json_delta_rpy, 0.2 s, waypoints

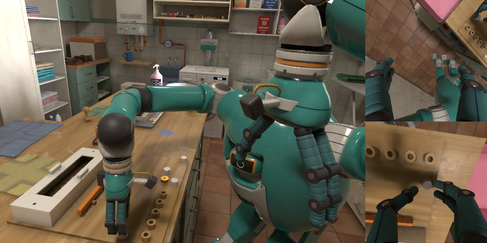R 532 36 52, -1 0 -100, 47 88 -1, 30, tips 0 -24 146, 12 23 147, -12 23 147. L 369 295 292, 0 0 -100, 0 -100 0, 126, tips 0 75 145, 12 -74 147, -12 -74 147. Base. Camera 626 487 485, -44 -82 -36, -89 46 5

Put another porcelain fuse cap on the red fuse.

{"right": {"position": {"x": -0.1, "y": 1.0, "z": -16.0}, "rotation": {"roll": 0.0, "pitch": -0.1, "yaw": 0.0}, "grip": 0.17, "thumb": {"thumb_x": 0.0, "thumb_y": 5.0, "thumb_z": 0.0}, "index": {"index_x": 0.0, "index_y": -5.0, "index_z": 0.0}, "middle": {"middle_x": 0.0, "middle_y": -5.0, "middle_z": 0.0}}, "left": {"position": {"x": 0.1, "y": 0.1, "z": 0.0}, "rotation": {"roll": 0.0, "pitch": 0.1, "yaw": 0.0}}, "base": {"forward": -0.5, "left": 0.1, "turn_left": 0.0}}
